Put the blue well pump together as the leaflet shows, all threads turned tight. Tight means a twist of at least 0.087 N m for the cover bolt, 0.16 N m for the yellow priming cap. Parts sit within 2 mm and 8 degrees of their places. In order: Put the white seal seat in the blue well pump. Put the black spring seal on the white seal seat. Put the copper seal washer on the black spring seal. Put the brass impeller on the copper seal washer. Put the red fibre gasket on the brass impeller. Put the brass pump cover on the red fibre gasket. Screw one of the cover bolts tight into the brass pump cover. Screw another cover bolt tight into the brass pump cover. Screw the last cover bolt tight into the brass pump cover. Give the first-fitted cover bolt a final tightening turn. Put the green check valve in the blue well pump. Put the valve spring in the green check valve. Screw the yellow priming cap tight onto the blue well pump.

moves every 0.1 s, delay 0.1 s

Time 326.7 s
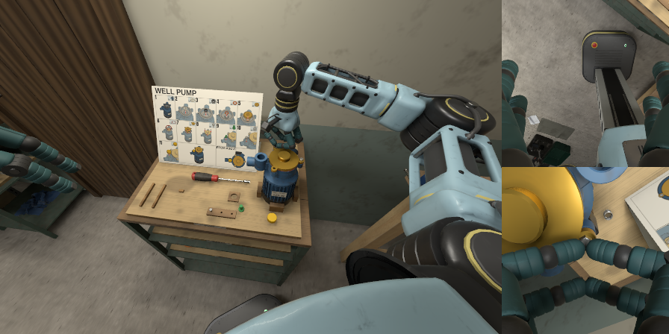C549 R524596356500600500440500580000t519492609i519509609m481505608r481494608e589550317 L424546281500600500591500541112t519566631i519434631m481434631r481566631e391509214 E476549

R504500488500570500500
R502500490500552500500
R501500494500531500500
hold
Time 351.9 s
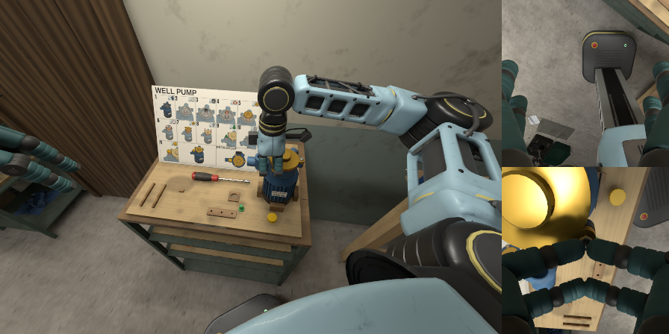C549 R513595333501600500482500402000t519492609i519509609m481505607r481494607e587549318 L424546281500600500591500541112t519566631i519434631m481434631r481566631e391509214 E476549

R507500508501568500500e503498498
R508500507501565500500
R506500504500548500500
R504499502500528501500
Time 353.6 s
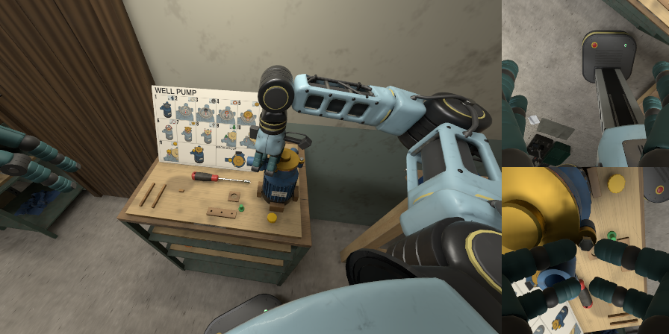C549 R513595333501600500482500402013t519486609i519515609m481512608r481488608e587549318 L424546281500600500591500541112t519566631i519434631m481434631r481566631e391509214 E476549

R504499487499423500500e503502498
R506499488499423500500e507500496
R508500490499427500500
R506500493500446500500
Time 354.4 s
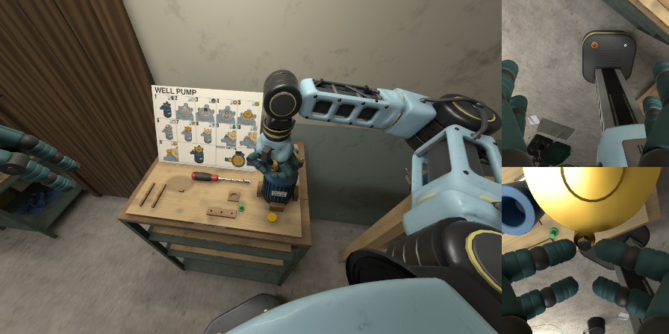C549 R515595328501600500585500448013t519486609i519515609m481514608r481486609e589549316 L424546281500600500591500541112t519566631i519434631m481434631r481566631e391509215 E476549

hold
R501499498500498500500t500505500i500495500m500496501r500505501
R501499498500496500500
R501499498500496500500t500505500i500495500m500495500r500505500
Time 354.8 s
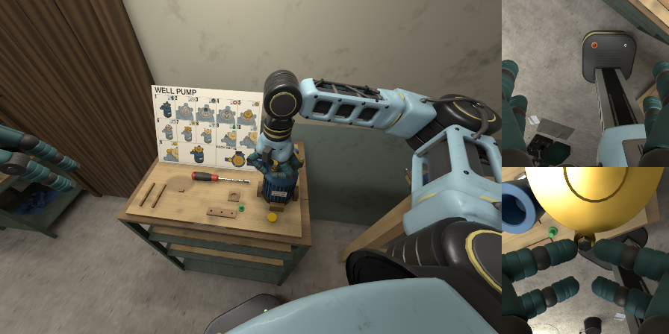C549 R515595328501600500586500450006t519489609i519511609m481511609r481489609e590549316 L424546281500600500591500541112t519566631i519434631m481434631r481566631e391509215 E476549

R500499499500501500500t500505500i500495500m500495500r500505500
R497499501500522500500t500500499i500495500m500495500r500505500
R495500504500546500500t500499500i500495500m500495500r500504500
R493500507501565500500t500503498i500497497m500498497r500502497
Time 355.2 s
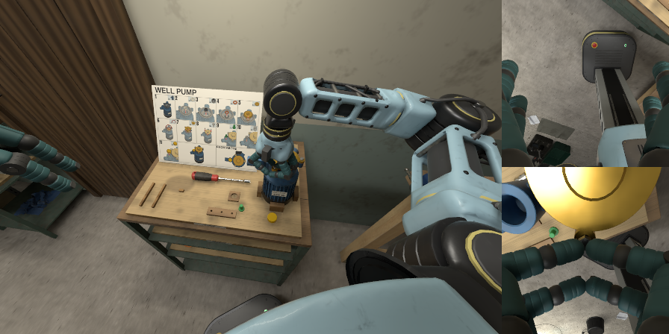C549 R514594328501600500577499436001t519491609i519507610m481507610r481493610e589550317 L424546281500600500591500541112t519566631i519434631m481434631r481566631e391509215 E476549

R493500510501575500500t500504498m500498497r500503497e492498505
R495500512501578500500t500505497i500497496m500497496r500504496e495496503
R498500512501579501500i500495496m500496497
R501500511501579501500t500504498i500493496r500504497
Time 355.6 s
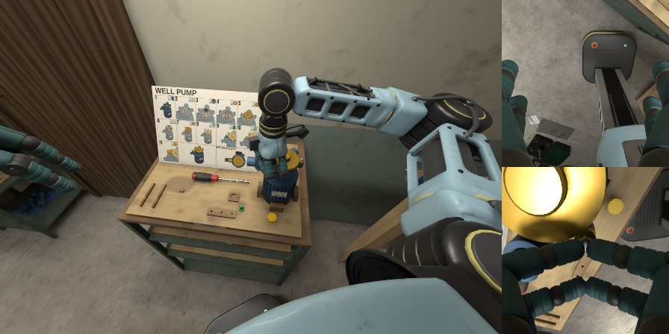C549 R513595332501600500506500400000t519492609i519509609m481506608r481494608e587549318 L424546281500600500591500541112t519566631i519434631m481434631r481566631e391509214 E476549

R504500511501579500500i500493495m500495496r500505496
R507500510500580500500t500505497i500492495
R508500508500576500500e505497497
R507500505500556500500t500506496i500491493m500494495r500506495e503498498
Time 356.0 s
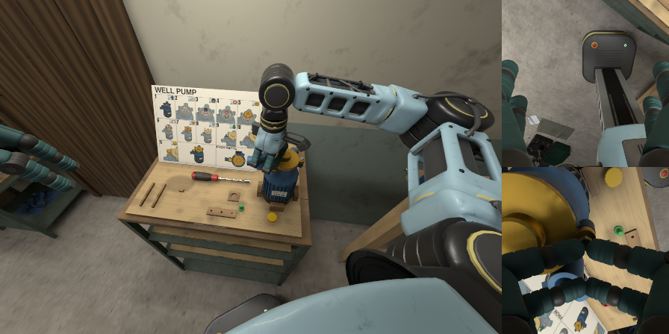C549 R514594335500600500429500429000t519492609i519509609m481506608r481494608e588549318 L424546281500600500591500541112t519566631i519434631m481434631r481566631e391509214 E476549

hold
R502500501501514500500i500490492m500493495r500507495
hold
hold
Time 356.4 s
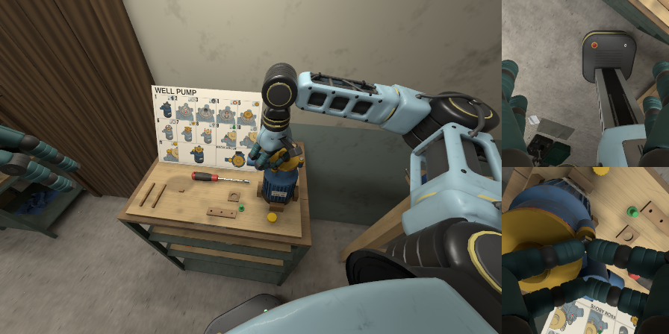C549 R515595336500600500412500452000t519492609i519509609m481506607r481495607e588549317 L424546281500600500591500541112t519566631i519434631m481434631r481566631e391509215 E476549

hold
R500500499500499500500t500505496i500492494m500495496r500505496
R499500499500494500500t500502499i500497498m500498499r500502499
R497500497500475500500t500499500i500501500m500501500r500499500
R494500494500453500500t500496500i500504500m500503500r500497500
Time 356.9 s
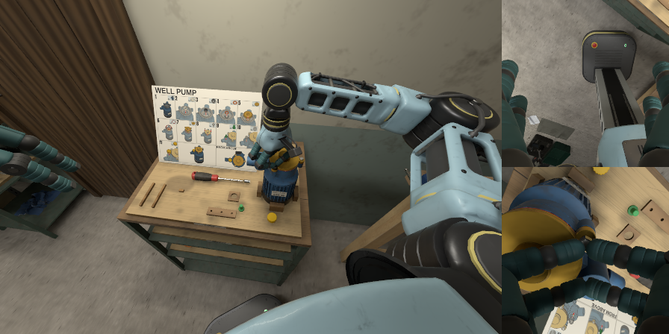C549 R515595336500600500414500449000t519492609i519509609m481506608r481494608e588549317 L424546281500600500591500541112t519566631i519434631m481434631r481566631e391509215 E476549

R493500491499436500500t500494500i500506500m500505500r500495500
R494499489499428500500i500506500m500506500r500494500e497499502
R496499487500425500500i500503500m500505501r500495501
R499499486500423500500
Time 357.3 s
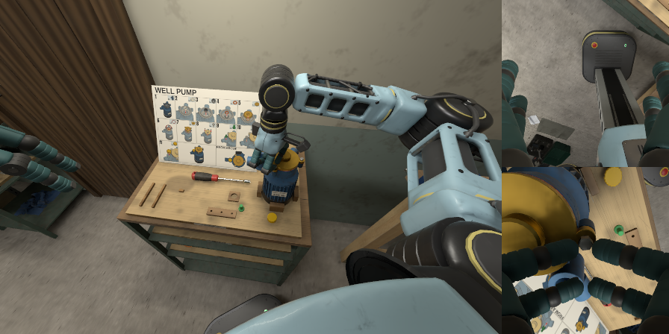C549 R513595334500600500462500407012t519486609i519514609m481512608r481489608e587549318 L424546281500600500591500541112t519566631i519434631m481434631r481566631e391509214 E476549

R501499486500423500500r500498501
R503500487500423500500m500501501
R506500488499423500500e505502497
R507500490499427500500e507501496
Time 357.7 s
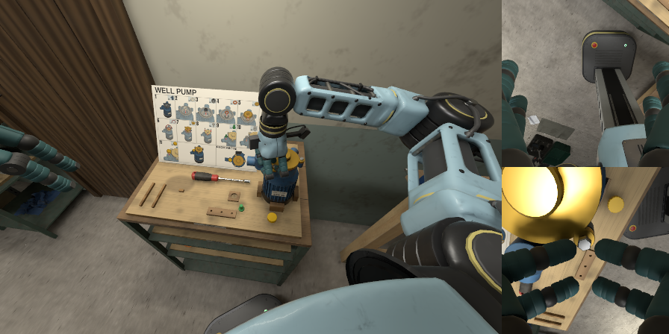C549 R513595330500600500543500410012t519486609i519515609m481514609r481486609e588550317 L424546281500600500591500541112t519566631i519434631m481434631r481566631e391509214 E476549

R506499493500446500500e507498496
R504500495500468500500e503499498
hold
hold
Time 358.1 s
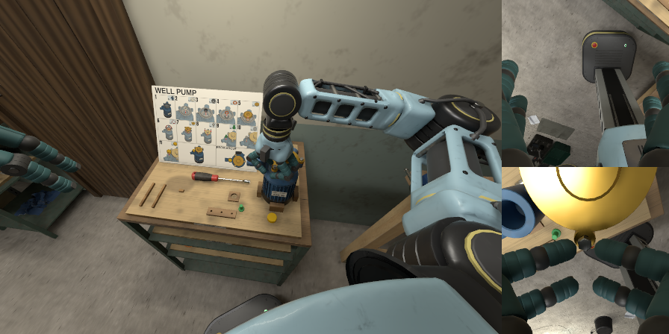C549 R515595328500600500584500446012t519486609i519515609m481514609r481486609e589550316 L424546281500600500591500541112t519566631i519434631m481434631r481566631e391509215 E476549

hold
hold
R501499499500498500500t500505500i500495500m500495500r500505500
R501499499500496500500
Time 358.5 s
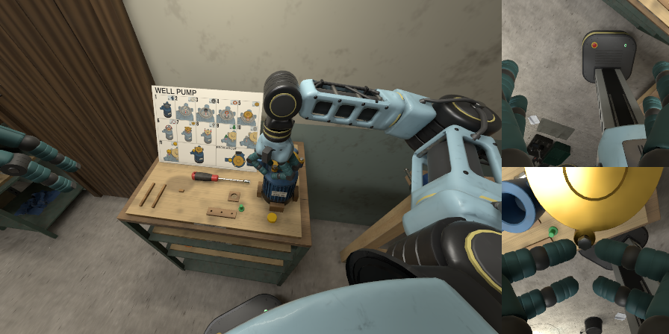C549 R515595328500600500586500449010t519487609i519514609m481513609r481487609e590550316 L424546281500600500591500541112t519566631i519434631m481434631r481566631e391509214 E476549

R501499499500496500500t500505500i500495500m500495500r500505500
R500500499500501500500t500505500i500495500m500495500r500505500
R497500501500522500500t500501500i500495500m500495500r500505500
R495500504500546500500i500497500m500498500r500502500
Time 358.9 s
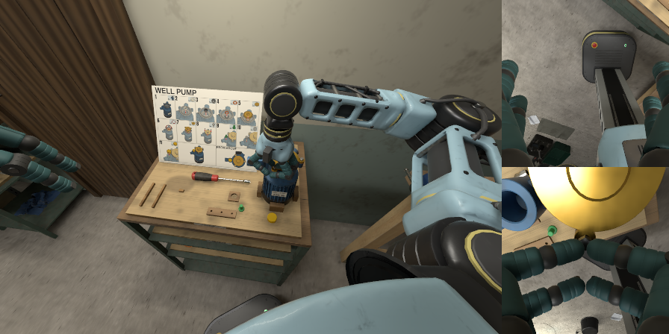C549 R515595328501600500585499447000t519492610i519508610m481507609r481493609e589550317 L424546281500600500591500541112t519566631i519434631m481434631r481566631e391509214 E476549

R494500507501565500500t500503498i500497497m500497497r500503497
R494501510501575500500i500497497e494499504
R496501511501578500500t500505497i500496497m500497497r500503497e495497503
R499500511500579501500m500496497r500504497e498497501
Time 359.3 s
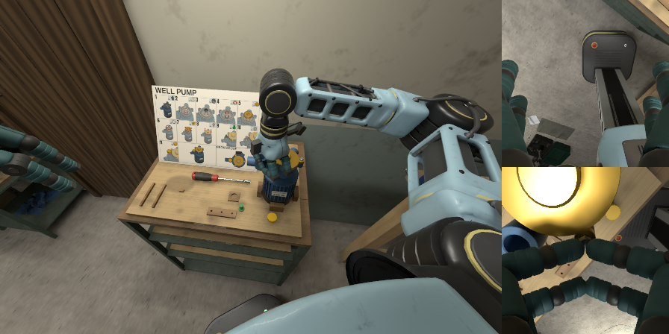C549 R513595331501600500528500404000t519492609i519508609m481506608r481494608e587549318 L424546281500600500591500541112t519566631i519434631m481434631r481566631e391509215 E476549

R501500511500579501500i500494496e498499501
R504500511500580500500t500505497m500495497r500505497e500500500
R507500510501580500500i500493495m500495496r500505496e504500498
R508500508501576500500e505498497
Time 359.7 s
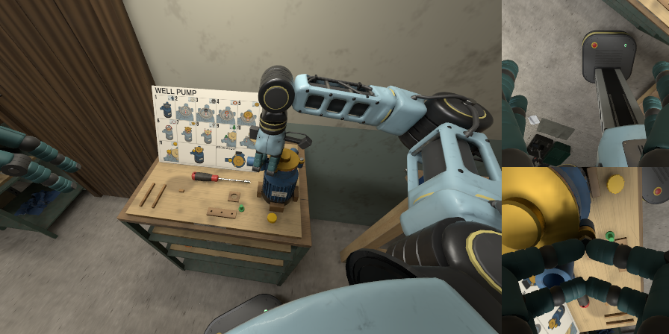C549 R513595335500600500445500416000t519492609i519508609m481506608r481494608e587549318 L424546281500600500591500541112t519566631i519434631m481434631r481566631e391509214 E476549

R507500505501556500500t500506496i500492494m500494496r500506496
Ri500491493m500493495r500507495
R502500500500514500500
Rt500507495i500490493
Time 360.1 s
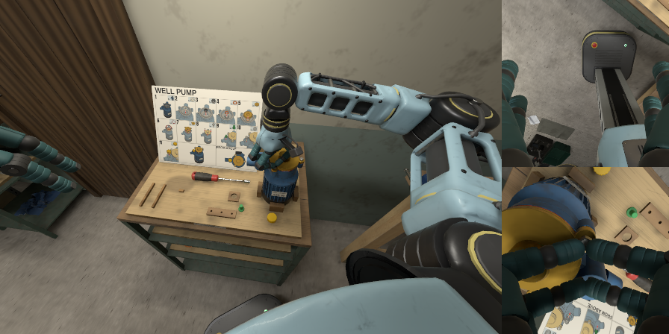C549 R515595336500600500413500450000t519492609i519508609m481506608r481495608e588549317 L424546281500600500591500541112t519566631i519434631m481434631r481566631e391509214 E476549

hold
hold
R500500499500499500500t500505496i500492495m500494496r500506496
R500500498500494500500t500502499i500497499m500498499r500502499
R497500496500475500500t500499500i500501500m500501500r500499500
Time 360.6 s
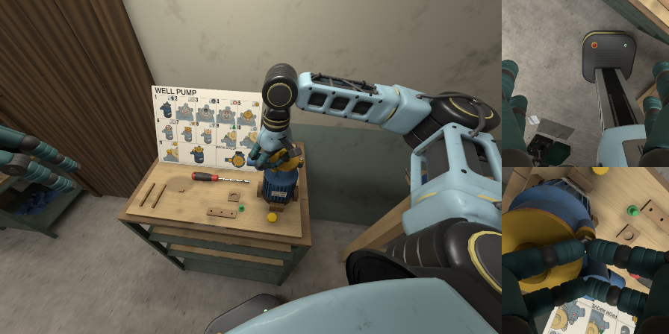C549 R515595336500600500412500452000t519492609i519508609m481506608r481494608e588549317 L424546281500600500591500541112t519566631i519434631m481434631r481566631e391509214 E476549

R495500494500453500500t500496500i500504500m500503500r500497500
R493500491500436500500t500494500i500506500m500505500r500495500
R494500489500428500500t500494500i500506500m500506500r500494500
R496499488500425500500t500497500i500503500e499500501
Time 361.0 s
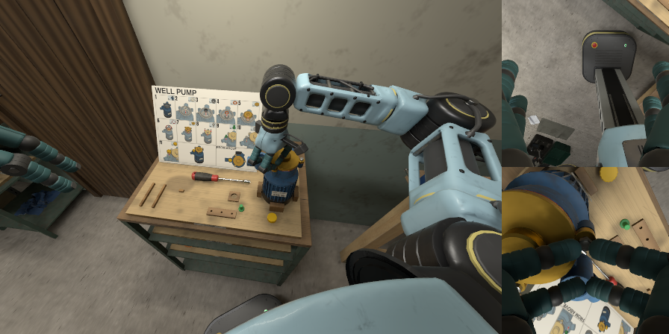C549 R513595335500600500445500417009t519487609i519512609m481510608r481491608e587550318 L424546281500600500591500541112t519566631i519434631m481434631r481566631e391509214 E476549

R498500487500423500500e500498500
R501499486500423501500r500498501
R503500487500423500500
R506499488500423500500
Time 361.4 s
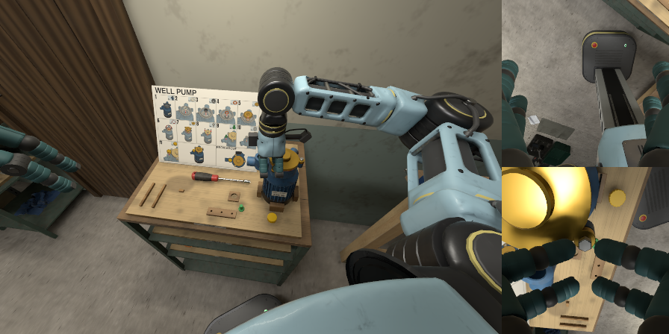C549 R513595331500600500523500403013t519485609i519514609m481513609r481487609e588549318 L424546281500600500591500541112t519566631i519434631m481434631r481566631e391509214 E476549

R507500490500427500500
R506499492499446500500
hold
R502499497500486500500
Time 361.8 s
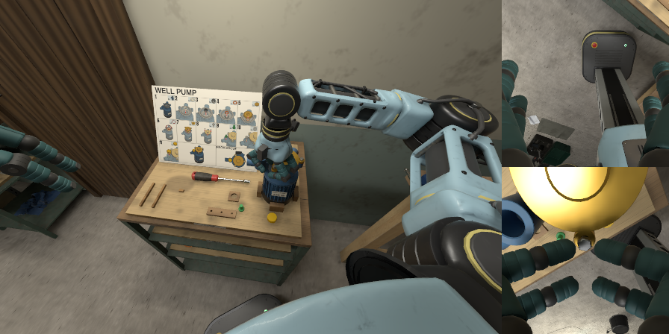C549 R514595328500600500581500442013t519485609i519514609m481513609r481486609e589550317 L424546281500600500591500541112t519566631i519434631m481434631r481566631e391509215 E476549

R501500499
hold
hold
hold
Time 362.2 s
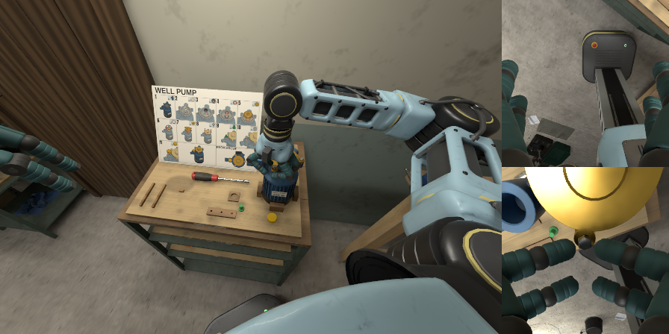C549 R515595328500600500586500448013t519485609i519514609m481513609r481486609e590550316 L424546281500600500591500541112t519566631i519434631m481434631r481566631e391509214 E476549

R501500499500498500500t500505500i500495500m500495501r500505500
R501499498500495500500
Rt500505500i500495500r500505500
R500499499500501500500t500505500i500495500m500495500r500505500
R497500501500522500500t500505500i500495500m500495500r500505500
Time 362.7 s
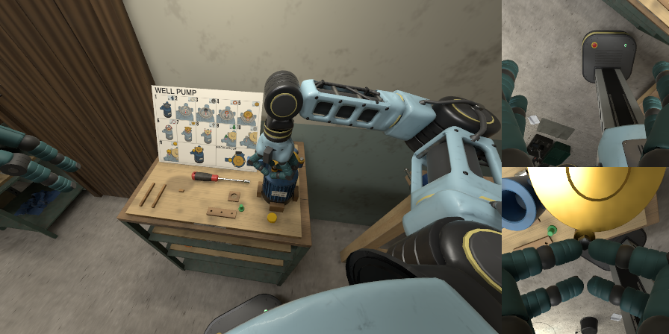C549 R515595328500600500587500451001t519491610i519509609m481508610r481492609e590550316 L424546281500600500591500541112t519566631i519434631m481434631r481566631e391509214 E476549

R495500504500546500500t500501499i500499499m500499499r500501499e495496503
R494501507500565500500t500502497i500496497m500497497r500503497
R494501509500575500500i500496496m500497496
R496500511500579500500t500504497i500495497m500496497r500504497
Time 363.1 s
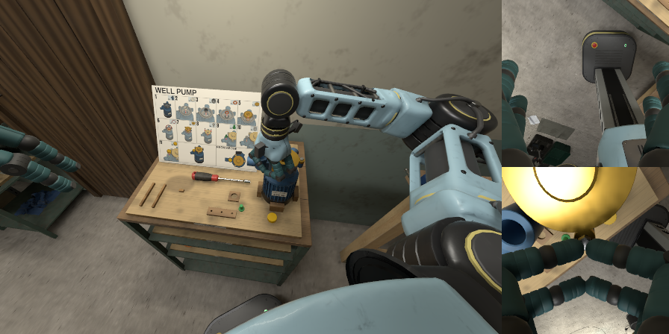C549 R513595330500600500547500412000t519491609i519508609m481506609r481494609e588549318 L424546281500600500591500541112t519566631i519434631m481434631r481566631e391509215 E476549

R499500512501579500500t500504498
R502500512501580500500m500496497r500504497e498499501
R505500511501580500500t500505497i500494496m500495497r500505497e501496499
R507500510501580500500
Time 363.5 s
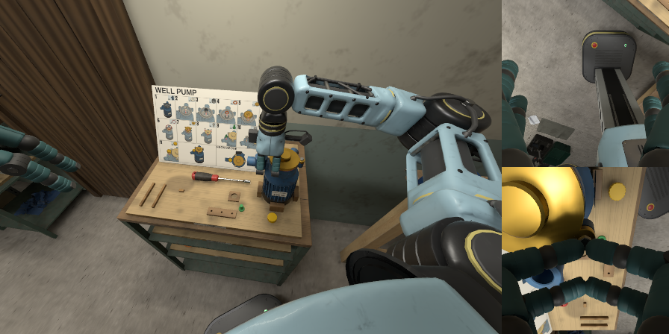C549 R513595334501600500465500407000t519492609i519508609m481506608r481494608e587549318 L424546281500600500591500541112t519566631i519434631m481434631r481566631e391509214 E476549

R509500508500576500500t500506496i500492495m500494496r500506496
R508500505500556500500
Ri500491494m500493495r500507495
hold
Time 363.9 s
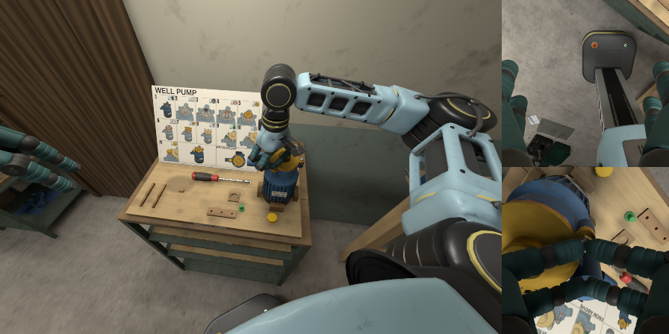C549 R515595336500600499414500449000t519492609i519508609m481506608r481494608e588549317 L424546281500600500591500541112t519566631i519434631m481434631r481566631e391509214 E476549

Rt500507495i500490493m500492494r500508494
hold
hold
Rt500505496i500492494m500494495r500506495
R500500498501494501500t500502499i500497499m500498499r500502499
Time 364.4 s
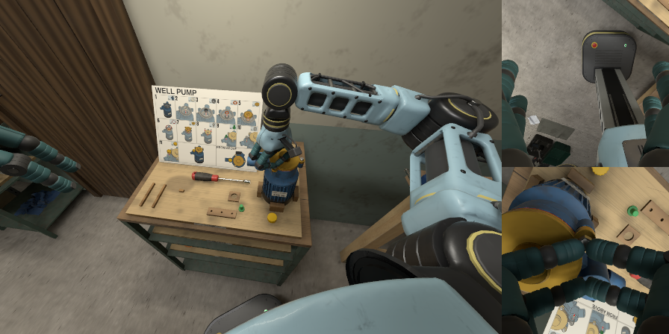C549 R515595336501600499412500452000t519492609i519508609m481505608r481495608e588549317 L424546281500600500591500541112t519566631i519434631m481434631r481566631e391509214 E476549

R497500496501474501500t500499500i500501500m500501500r500499500
R495500493500452500500t500496500i500504500m500503500r500497500
R494500491500435500500t500494500i500506500m500505500r500495500e495501503
R494500489500427500500i500506500m500506500r500494500e497499502
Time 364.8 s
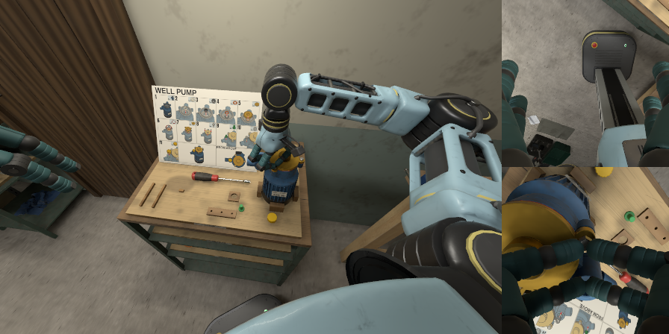C549 R514595336500600500424500436002t519491609i519509609m481507609r481493609e588549317 L424546281500600500591500541112t519566631i519434631m481434631r481566631e391509214 E476549

R495500488500424500500i500503500m500505500e499498501
R498499487500424500500
R501499486500423500500
R504499487500423500500
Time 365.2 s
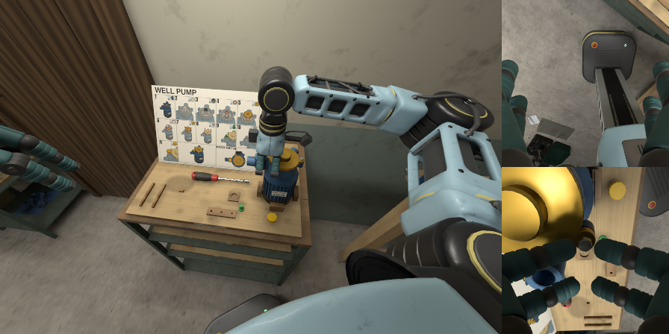C549 R513595332500600500503500400012t519486609i519514609m481513609r481487609e587549318 L424546281500600500591500541112t519566631i519434631m481434631r481566631e391509214 E476549

R506500488500423500500
R507500490500427500500
R506500492499446500500e504500497
hold
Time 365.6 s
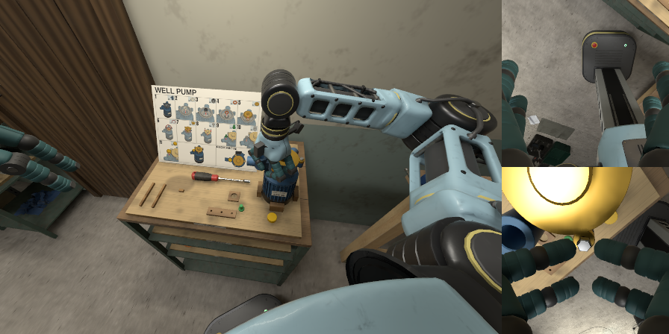C549 R514595329500600500574500433012t519486609i519514609m481513609r481487609e589550317 L424546281500600500591500541112t519566631i519434631m481434631r481566631e391509214 E476549

R502499497500486500500
hold
hold
R500500499500500500500
